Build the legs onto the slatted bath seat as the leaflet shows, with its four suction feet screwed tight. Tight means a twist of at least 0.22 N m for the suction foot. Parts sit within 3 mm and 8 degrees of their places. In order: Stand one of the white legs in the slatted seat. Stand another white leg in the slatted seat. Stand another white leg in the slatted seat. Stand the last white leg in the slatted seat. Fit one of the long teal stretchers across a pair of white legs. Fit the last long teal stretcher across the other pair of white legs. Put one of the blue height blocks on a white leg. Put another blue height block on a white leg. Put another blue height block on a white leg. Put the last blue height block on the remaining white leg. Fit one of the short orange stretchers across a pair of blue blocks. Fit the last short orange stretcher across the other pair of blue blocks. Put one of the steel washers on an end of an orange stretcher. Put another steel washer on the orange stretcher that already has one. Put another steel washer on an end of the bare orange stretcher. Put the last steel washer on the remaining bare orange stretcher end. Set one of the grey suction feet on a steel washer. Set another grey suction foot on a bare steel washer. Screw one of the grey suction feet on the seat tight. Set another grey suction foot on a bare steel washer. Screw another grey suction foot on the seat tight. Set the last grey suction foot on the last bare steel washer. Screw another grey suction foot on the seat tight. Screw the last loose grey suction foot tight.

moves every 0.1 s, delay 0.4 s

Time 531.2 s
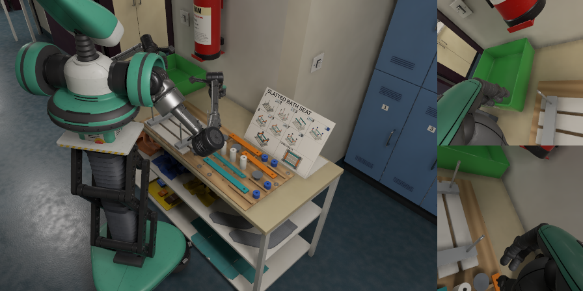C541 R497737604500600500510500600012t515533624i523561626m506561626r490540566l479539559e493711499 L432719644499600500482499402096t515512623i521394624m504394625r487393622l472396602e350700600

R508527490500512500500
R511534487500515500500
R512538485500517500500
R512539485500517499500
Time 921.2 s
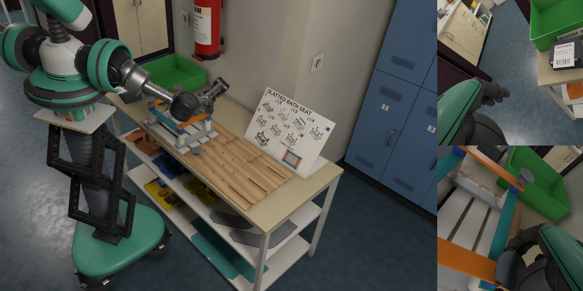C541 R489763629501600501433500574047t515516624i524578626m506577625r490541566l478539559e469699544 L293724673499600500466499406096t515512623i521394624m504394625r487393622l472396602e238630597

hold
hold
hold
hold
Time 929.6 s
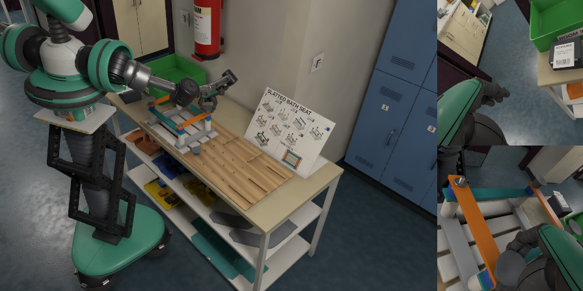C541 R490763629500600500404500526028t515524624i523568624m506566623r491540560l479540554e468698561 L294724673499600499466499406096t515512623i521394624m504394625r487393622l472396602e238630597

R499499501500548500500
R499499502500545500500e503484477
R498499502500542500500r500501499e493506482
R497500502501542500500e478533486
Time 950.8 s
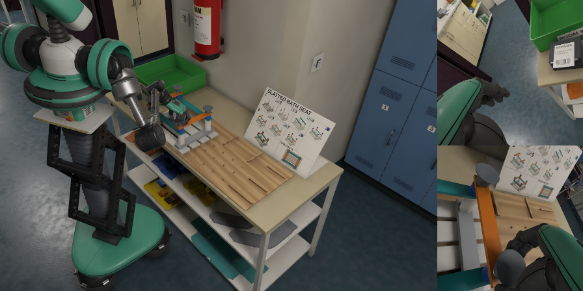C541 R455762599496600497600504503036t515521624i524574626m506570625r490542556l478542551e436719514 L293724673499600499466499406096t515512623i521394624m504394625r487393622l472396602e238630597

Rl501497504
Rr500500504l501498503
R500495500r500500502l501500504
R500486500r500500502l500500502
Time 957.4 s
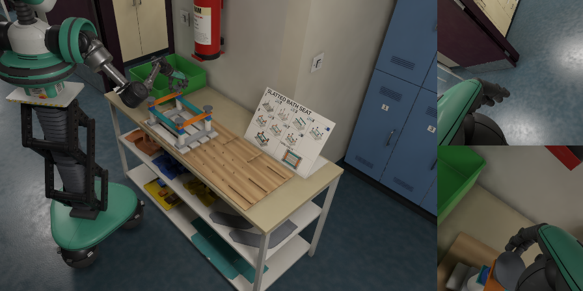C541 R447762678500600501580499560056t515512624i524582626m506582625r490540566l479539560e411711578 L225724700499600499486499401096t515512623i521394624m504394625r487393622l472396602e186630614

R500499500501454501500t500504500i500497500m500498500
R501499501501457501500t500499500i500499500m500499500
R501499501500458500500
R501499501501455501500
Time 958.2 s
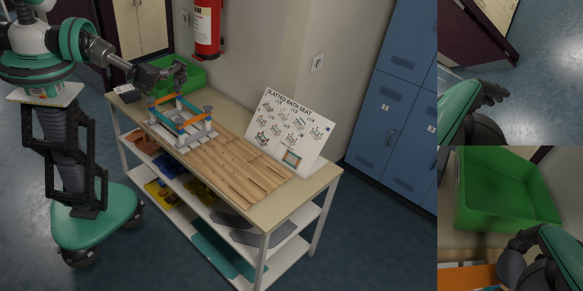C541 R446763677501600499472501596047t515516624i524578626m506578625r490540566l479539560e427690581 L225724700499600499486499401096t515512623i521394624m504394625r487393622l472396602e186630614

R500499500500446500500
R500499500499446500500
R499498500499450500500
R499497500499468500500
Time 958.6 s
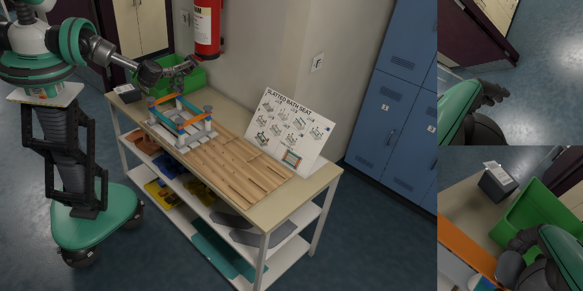C541 R447762678500600501415500552047t515516624i524578626m506578625r490540566l479539560e427695600 L225724700499600499486499401096t515512623i521394624m504394625r487393622l472396602e186630614

R500498500499486500500
hold
hold
Rt500503500i500497500m500498500
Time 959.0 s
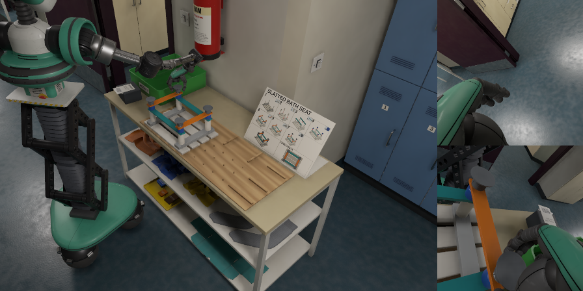C541 R447762678500600502400500494047t515516624i524578626m506578625r490540566l479539560e424695617 L225724700499600499486499401096t515512623i521394624m504394625r487393622l472396602e186630614

R500500500t500508500i500491500m500492500
Rt500512500i500488500m500488500
Rt500510500i500494500m500490500
Rt500497500i500498500m500495500
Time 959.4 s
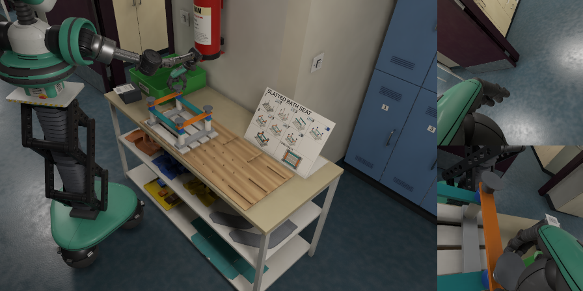C541 R447762678500600501401500488047t515516624i524577626m506578625r490540566l479539560e423694621 L225724700499600499486499401096t515512623i521394624m504394625r487393622l472396602e186630614

Rt500503499i499496499m500500499
Rt501512497i499492498m500497498r500500498l500500498
Rt502521495i499489497m500494497r500500497l500500497
R500500500500504500500t502521495m500493498
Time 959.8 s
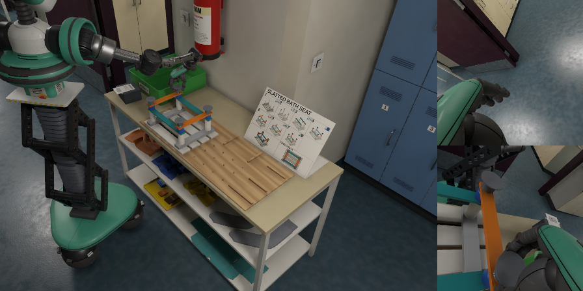C541 R447762678500600501401500488033t515520625i524570626m506567625r490540566l479539560e423694621 L225724700499600499486499401096t515512623i521394624m504394625r487393622l472396602e186630614

R499500500500522499500i499490498r500500497l501500497
R499499500500542499500r500500497
R500499500500552499500m500493498l501501498
R500499500500554500500r500500497l500500498
R499499501500554500500
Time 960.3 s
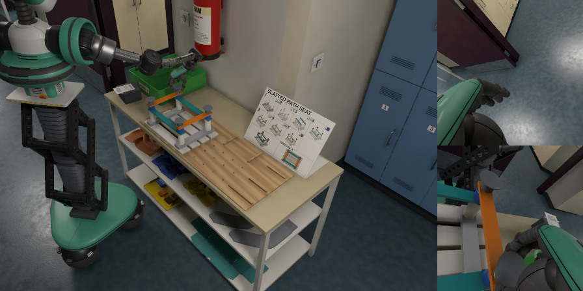C541 R447762678499600500400499493028t515523624i524567625m506566624r490540563l479539557e423695621 L225724700499600499486499401096t515512623i521394624m504394625r487393622l472396602e186630614

R499499501501553500500r500501497l500500498e500494445
R500499501501551499500
R500500500500549499500
R500500500499547499500r499501499l500501499e494496469
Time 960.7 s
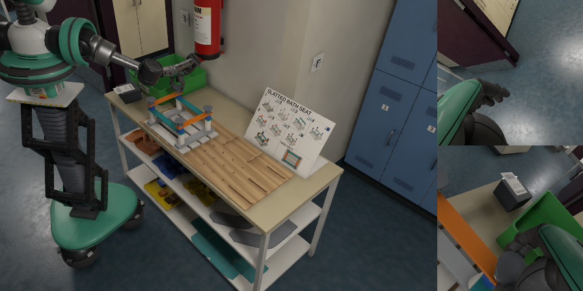C541 R446762678500600500420500560028t515523624i525567625m507566624r490540560l479539554e426695601 L225724700499600499486499401096t515512623i521394624m504394625r487393622l472396602e186630614

R499500500499547500500e482519476
R499501500500547500500e474534483
R500500500499550500500r500501499l500501499
R500500500499553500500
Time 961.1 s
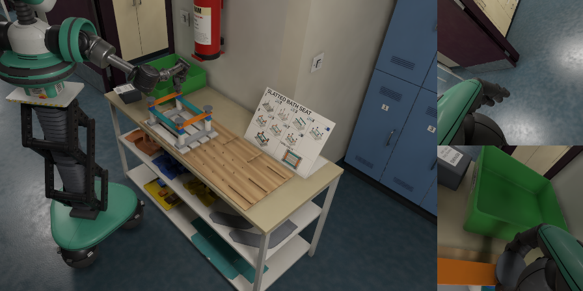C541 R446762678500600500478500598028t515523624i525567625m507566624r491541558l479540552e426692581 L225724700499600499486499401096t515512623i521394624m504394625r487393622l472396602e186630614

R500500500499556499500
R500500500499557499500
R501500500498557500500
R501500499498557500500
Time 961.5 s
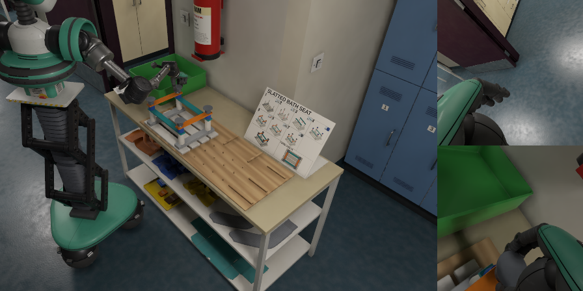C541 R446762678499600501552500585028t515524624i525567625m507566624r490542556l478541551e414706574 L225724700499600499486499401096t515512623i521394624m504394625r487393622l472396602e186630614

R501499499498557500500
R500499499499556500500t501516497i498492498m499494498
R500499499499539501500t500507499i499497499m500498499
R499499499499517501500t499500500i500501500m500501500
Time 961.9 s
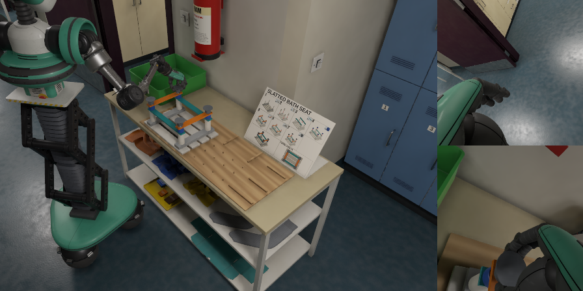C541 R447762678500600502598500522028t516523624i525567625m507565624r490542556l478541551e402721588 L225724700499600499486499401096t515512623i521394624m504394625r487393622l472396602e186630614

Rt500499500m500501500
R500499499500500500500t500499500i500502500m500502500
R500499499t500499500i500502500m500502500
Rt499497500i500505500m500505500
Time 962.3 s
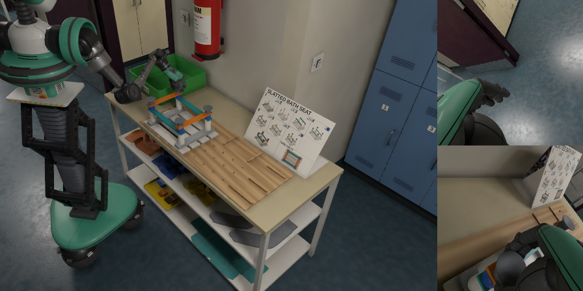C541 R447762678500600501595500467030t516522624i525568625m507566624r490542556l478541551e396725604 L225724700499600499486499401096t515512623i521394624m504394625r487393622l472396602e186630614

Rt499493500i500509500m500509501r500498503l501498502
Rt498493500i499507500m500508501r500498506l500498505
Rt499497500m500506501r500499505l500499504
R500500500500498500500t499501500r500500503l500500503
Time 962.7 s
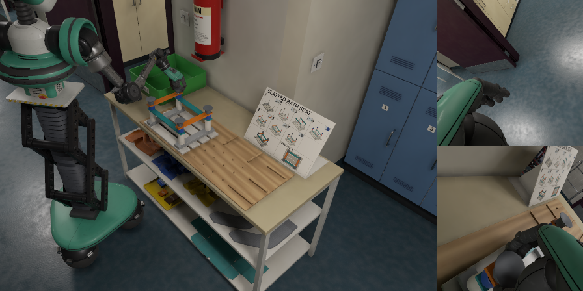C541 R447762677500600501594500467036t516519624i525571625m507569624r490542556l478541551e396725605 L225724700499600499486499401096t515512623i521394624m504394625r487393622l472396602e186630614

R500500500500482500500t500503500r500500502
R500500500500461501500r500500502l500500502e516492459
R500500499500447501500r500500502
R500500499501443500500r500500502l500500502
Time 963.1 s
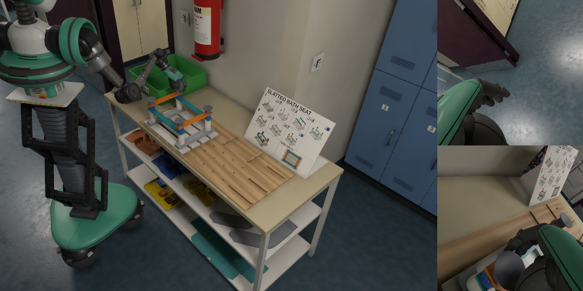C541 R447762677500600501595500467049t515513624i524578625m507577625r490541561l478540555e396725604 L225724700499600499486499401096t515512623i521394624m504394625r487393622l472396602e186630614

R499500500501443500500r500500502
R499499501501443501500r500500502l501500501e529464461
R499499501501443501500l501500501
R500499500501443501500
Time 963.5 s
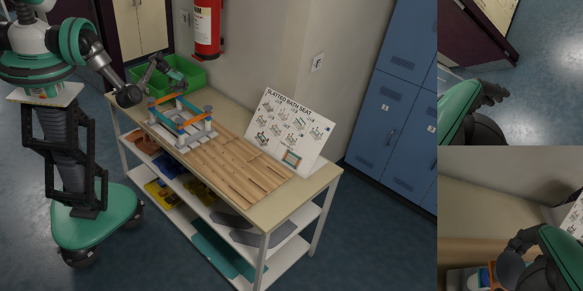C541 R447762677500600500595500531047t515516624i524578625m507578625r490540564l478540558e403720586 L225724700499600499486499401096t515512623i521394624m504394625r487393622l472396602e186630614

R500500500501446501500
R501498501502450501500
R501499501502452501500e516483516
R501499500501452501500
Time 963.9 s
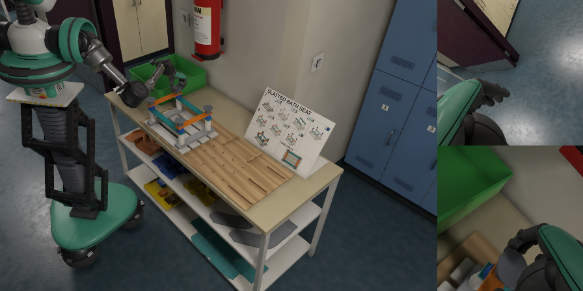C541 R446763678500600499552501585047t515516624i524578625m507578625r490540566l479539559e412709576 L225724700499600499486499401096t515512623i521394624m504394625r487393622l472396602e186630614

R500499500501450501500
R499499501501447502500
R499499501501445502500
R500499500501444501500
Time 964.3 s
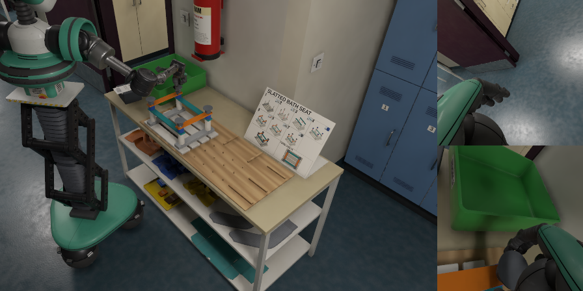C541 R446763678500600499484501599047t515516624i524578625m507578625r490540566l479539559e423695577 L225724700499600499486499401096t515512623i521394624m504394625r487393622l472396602e186630614

R500499499500443501500
R499499500500443501500
R498498500500448501500
R499497500499467500500
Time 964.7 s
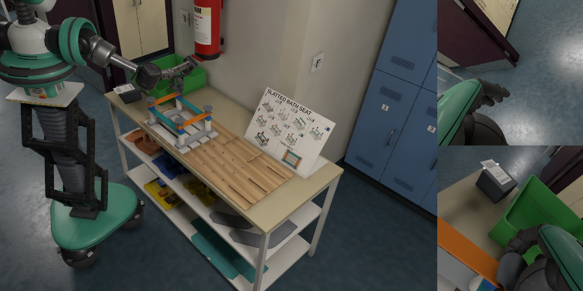C541 R446763677500600500422500562047t515516624i524578625m507578625r490540566l479539559e426696593 L225724700499600499486499401096t515512623i521394624m504394625r487393622l472396602e186630614

hold
hold
hold
R502499501
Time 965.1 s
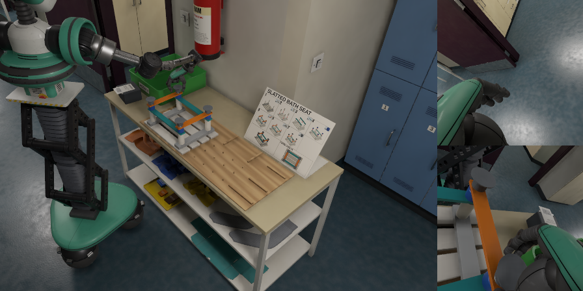C541 R446763677499600500400499490047t515516624i524578625m507578625r490540566l479539559e423696620 L225724700499600499486499401096t515512623i521394624m504394625r487393622l472396602e186630614

R503498502501500499500
Ri500494500m500494500
R501499500i500489500m500488500
Ri500488500m500488500
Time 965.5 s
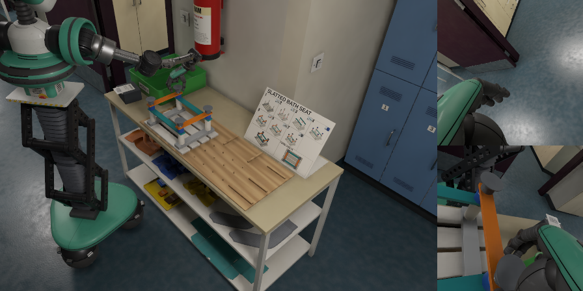C541 R446763677499600500401499489047t515516624i524578625m507578625r490540566l479539559e422695621 L225724700499600499486499401096t515512623i521394624m504394625r487393622l472396602e186630614

Rt500507500i500499500m500499499
Rt501516498i499498499m500499498r500500497l500500498
Rt501522496i499495498m499496497
Rt501517496m499495498r500500497l501500497
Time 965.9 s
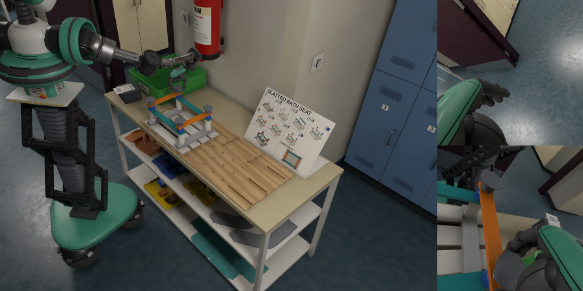C541 R447762678500600501401500489039t515516624i524570625m507569626r490540566l479539559e422695621 L225724700499600499486499401096t515512623i521394624m504394625r487393622l472396602e186630614

Rt501516496i499494498m500495498r500500497
R498499500500512500500t501516496i499493498m500495498r500500497l501501498
R498499500500533500500r500500497l500500498
R499499500500549499500i499494499r500500497l500500498
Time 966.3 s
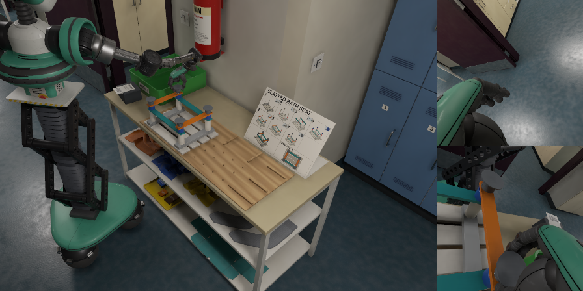C541 R447762678500600500401500489029t515524624i524569625m506567624r490540563l479539557e422695621 L225724700499600499486499401096t515512623i521394624m504394625r487393622l472396602e186630614

R499499500500556500500l500500498
R499499501501558500500m500495499r500501497l500501498
R499499501501558500500
R499499502501555500500
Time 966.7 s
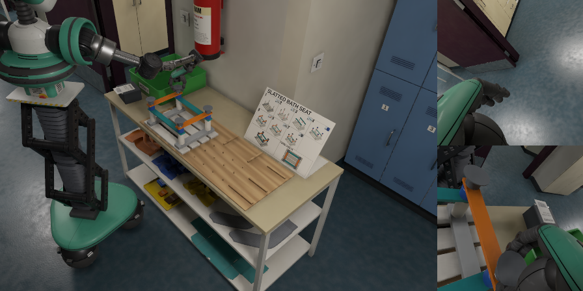C541 R447763677500600500404501526028t515525623i524568624m506567623r490540560l479540554e425697610 L225724700499600499486499401096t515512623i521394624m504394625r487393622l472396602e186630614

R500499502500551500500t502514497m500494498r499501499l500501499
R500500501500549500500
R499500502500547500500e488508475
R499500501500547500500t500515497r500501499e477529482
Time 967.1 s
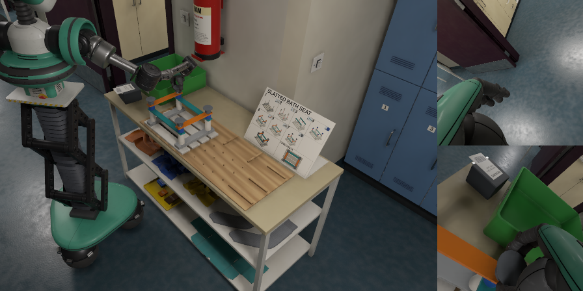C541 R446762677500600500451500587028t515525623i524568624m506567624r490541557l479541552e425695586 L225724699499600499486499401096t515512623i521394624m504394625r487393622l472396602e186630614

R500500501500549500500
R501500501499552499500e469541502
R501500501499555499500
R502500501499557500500
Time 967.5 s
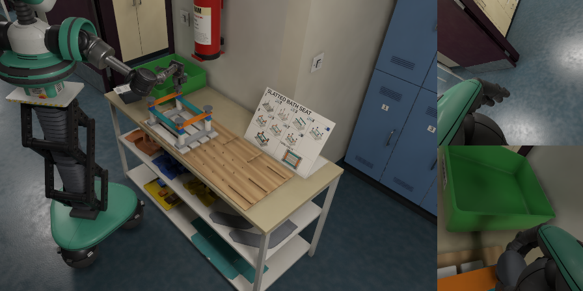C541 R446762678499600500516500599028t515525623i523568624m506567624r490542556l478542551e420698574 L225724700499600499486499401096t515512623i521394624m504394625r487393622l472396602e186630614

R502500501499557500500
R502499500499557500500
R502499499499558500500e479522553
R502499499498558500500i499494499m500495499
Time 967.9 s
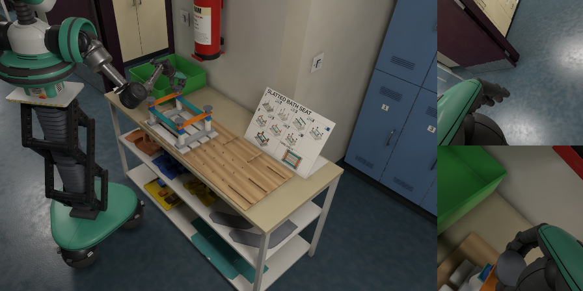C541 R446762678499600501579500561028t515525624i524568624m506567624r490542556l478542551e407715579 L225724700499600499486499401096t515512623i521394624m504394625r487393622l472396602e186630614

R501499499498543500500t500507499i499497500m500498500
R500499499499521500500t499500500i500501500m500501500
Rt500499500i500501500m500501500
R500499498499501501500t500499500i500501500m500502500
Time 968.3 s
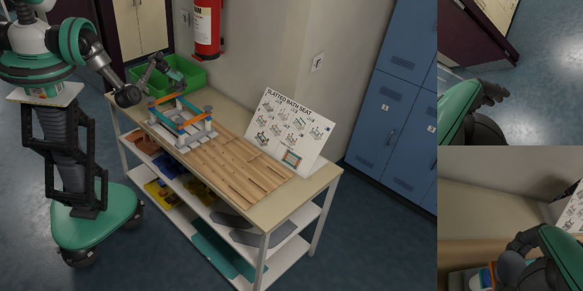C541 R447762678500600502599500485028t516524624i524568624m506566624r490542556l478542551e398725599 L225724700499600499486499401096t515512623i521394624m504394625r487393622l472396602e186630614

R500499498499500501500t500499500i500502500m500503500
Rt499499500i500503500m500504500
Rt499496499i500507500m500507500r500498503l500499503
Rt499496500m500507501r500498506
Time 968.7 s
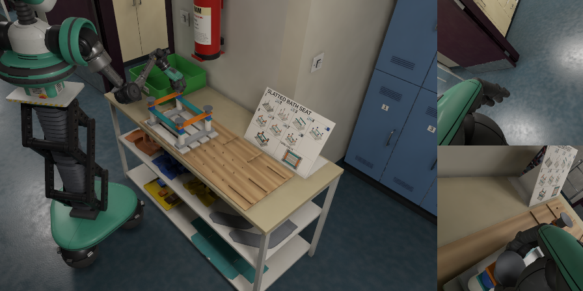C541 R447762678501600502594500467033t516521624i524570625m506568624r490542556l478542551e396725604 L225724700499600499486499401096t515512623i521394624m504394625r487393622l472396602e186630614

Rt499496500r500498506l501497504
Rt499499501r500500503l501499504
R500501500500487500500r500500502l501499504
R500501501500466500500t500501500m500501500r500500502l500500503
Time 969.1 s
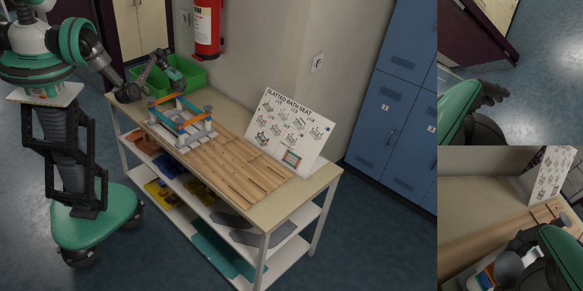C541 R447762677500600501594500466042t516518624i524575625m506574624r490541558l478541553e396725605 L225724700499600499486499401096t515512623i521394624m504394625r487393622l472396602e186630614

R500500500500451500500r500500502e519487450
R500499499500446501500r500500502l500500501
R500499499501445501500r500500502
R499500500501445501500
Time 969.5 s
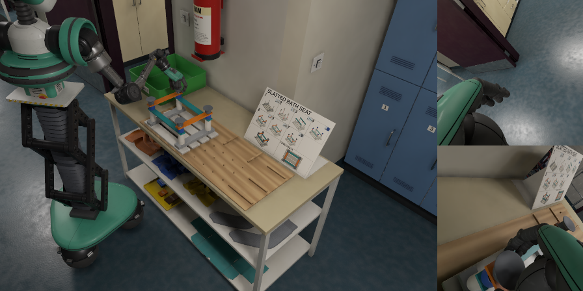C541 R447762678500600501599500486047t515516625i524578625m506577625r490540563l479539558e398725599 L225724700499600499486499401096t515512623i521394624m504394625r487393622l472396602e186630614

R499500501501445500500e530463467
R500499501501446500500
R500499500501448501500
R500499500501451502500
